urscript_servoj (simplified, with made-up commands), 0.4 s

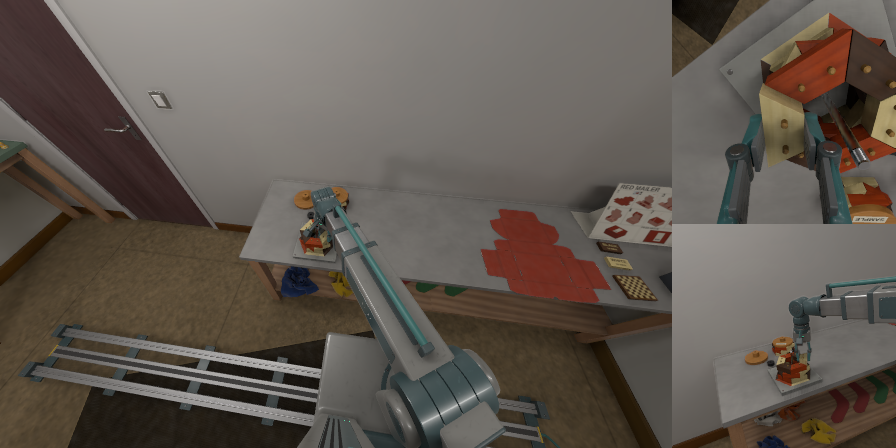R joints -31 83 63 63 0 -83 61, 551 296 107, 0 0 -100, 50 87 0, 32. Torso joints 552. Base. Camera 29 180 899, 60 8 -80, 14 -99 0
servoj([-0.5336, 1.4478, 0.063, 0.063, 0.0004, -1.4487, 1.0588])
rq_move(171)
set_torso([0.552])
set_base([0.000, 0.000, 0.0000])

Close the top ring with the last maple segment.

servoj([-0.5351, 1.4029, 0.066, 0.066, 0.0005, -1.4030, 1.0603])
rq_move(255)
